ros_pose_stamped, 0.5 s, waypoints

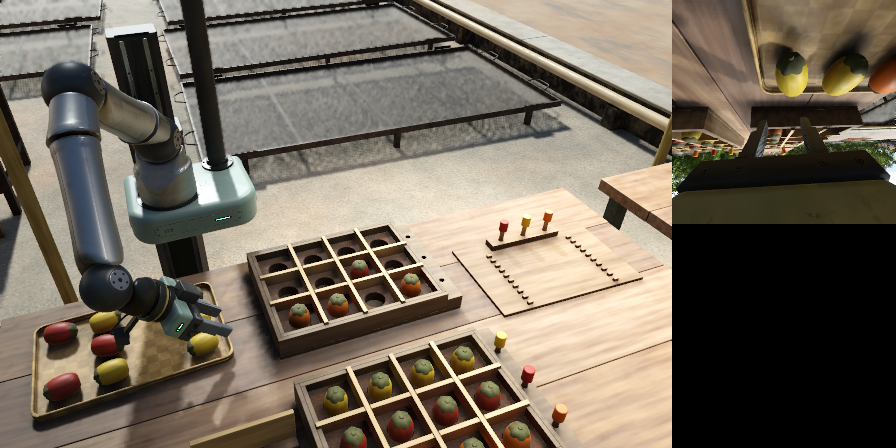R 585 26 82, -10 70 -71, -99 -15 0, 46. Base. Camera 1307 -20 802, -75 29 -59, 37 93 -1
pose: {position: {x: 0.5850, y: 0.0261, z: 0.0816}, orientation: {x: -0.701, y: 0.602, z: 0.290, w: 0.251}}
gripper: {position: 0.0462}
base: {forward: 0.0000, left: 0.0000, turn_left: 0.000}

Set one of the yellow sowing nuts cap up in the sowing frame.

pose: {position: {x: 0.5811, y: -0.0452, z: 0.0739}, orientation: {x: -0.717, y: 0.582, z: 0.296, w: 0.244}}
base: {forward: 0.0000, left: 0.0001, turn_left: 0.000}
